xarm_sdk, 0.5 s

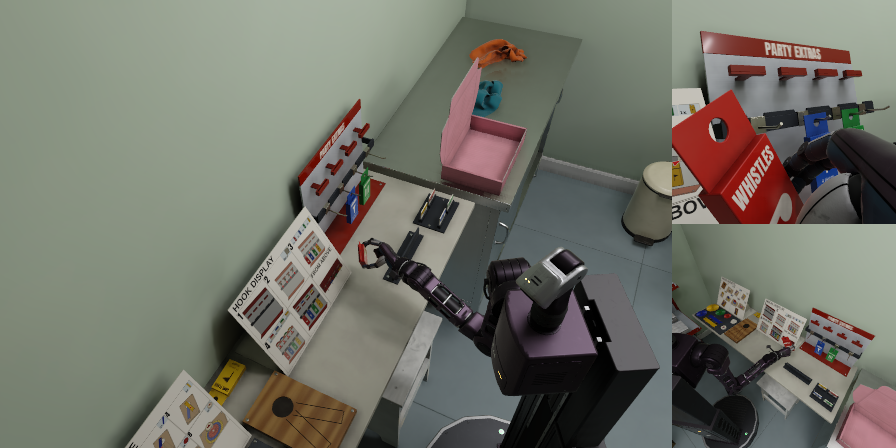R 402 -482 133, 86 -23 -46, -1 -90 44, 51, tips 12 7 105, 20 70 105, 5 70 105, -9 35 47, -18 35 43. Base. Camera 445 608 1527, 2 -66 -75, -100 4 -6
arm.set_servo_cartesian([401.8, -481.9, 132.8, 136.5, -50.6, 35.8])
arm.set_gripper_position(535)
arm.move_thumb(12.5, 7.1, 104.5)
arm.move_index(19.5, 70.4, 105.3)
arm.move_middle(4.8, 70.3, 105.3)
arm.move_ring(-8.7, 35.1, 46.9)
arm.move_little(-18.3, 34.9, 42.6)
base.move(0.0, 0.0, 0.0)

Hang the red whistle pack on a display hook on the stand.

arm.set_servo_cartesian([388.1, -553.6, 134.0, 169.9, -64.6, -16.1])
arm.set_gripper_position(377)
arm.move_thumb(13.5, 22.4, 103.0)
arm.move_index(19.7, 63.3, 104.4)
arm.move_middle(5.4, 61.5, 103.4)
arm.move_ring(-8.9, 35.3, 46.7)
arm.move_little(-18.0, 34.9, 42.5)
base.move(0.0, 0.1, 0.0)
